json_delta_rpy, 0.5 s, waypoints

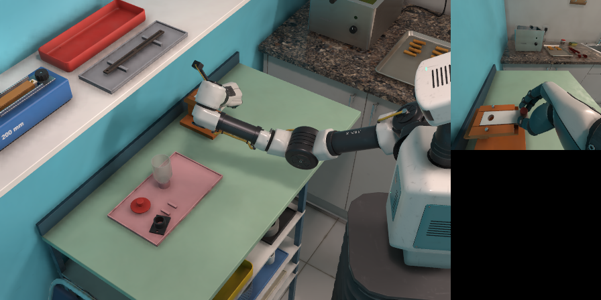R 548 -522 1040, 34 -42 -84, -76 -65 1, 15, tips 15 30 125, 24 59 126, 6 61 125, -10 43 56, -22 42 51. Base. Camera 333 899 2244, 10 -70 -71, -99 -12 -2

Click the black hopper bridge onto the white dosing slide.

{"arm": {"position": {"x": 0.0, "y": 0.1, "z": -0.1}, "grip": 0.74, "thumb": {"thumb_x": 0.0, "thumb_y": -26.8, "thumb_z": 0.0}, "index": {"index_x": -1.0, "index_y": 31.1, "index_z": -0.1}, "middle": {"middle_x": 0.0, "middle_y": 27.8, "middle_z": 0.1}, "ring": {"ring_x": 0.0, "ring_y": -1.8, "ring_z": 7.2}, "little": {"little_x": 0.4, "little_y": -1.6, "little_z": 5.8}}, "base": {"forward": 0.0, "left": -0.1, "turn_left": 0.0}}
